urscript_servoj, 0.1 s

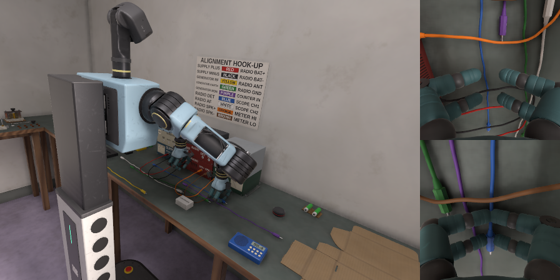R joints 33 56 -66 103 54 -72 52, 391 -259 776, 0 0 -100, 100 -9 0, 0, tips 19 -5 107, 19 7 107, -19 11 107, -19 -10 107. L joints 57 20 -87 97 58 -85 77, 388 16 841, 1 0 -100, -100 0 -1, 19, tips 19 18 110, 19 -18 109, -19 -17 109, -19 17 109. Torso joints 759. Base. Camera -402 -761 1403, 76 57 -32, 62 -78 10
servoj([0.5710, 0.9700, -1.1599, 1.7973, 0.9407, -1.2642, 0.9017]) # right
rq_move(255) # right
set_thumb([0.019, -0.005, 0.107]) # right
set_index([0.019, 0.007, 0.107]) # right
set_middle([-0.019, 0.011, 0.107]) # right
set_ring([-0.019, -0.010, 0.107]) # right
servoj([0.9956, 0.3565, -1.5257, 1.6944, 1.0074, -1.4836, 1.3485]) # left
rq_move(211) # left
set_thumb([0.019, 0.018, 0.110]) # left
set_index([0.019, -0.018, 0.109]) # left
set_middle([-0.019, -0.017, 0.109]) # left
set_ring([-0.019, 0.017, 0.109]) # left
set_torso([0.759])
set_base([0.000, 0.000, 0.0000])

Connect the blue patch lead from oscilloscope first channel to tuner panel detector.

servoj([0.6125, 1.0115, -1.1604, 1.8655, 0.9822, -1.3052, 0.9287]) # right
rq_move(254) # right
set_thumb([0.019, 0.002, 0.101]) # right
set_index([0.019, -0.005, 0.097]) # right
set_middle([-0.019, -0.002, 0.098]) # right
set_ring([-0.019, 0.002, 0.098]) # right
servoj([0.9940, 0.3564, -1.5272, 1.6946, 1.0053, -1.4821, 1.3495]) # left
set_index([0.019, -0.018, 0.110]) # left
set_middle([-0.019, -0.018, 0.109]) # left
set_ring([-0.019, 0.018, 0.109]) # left
set_base([0.000, 0.000, 0.0003])
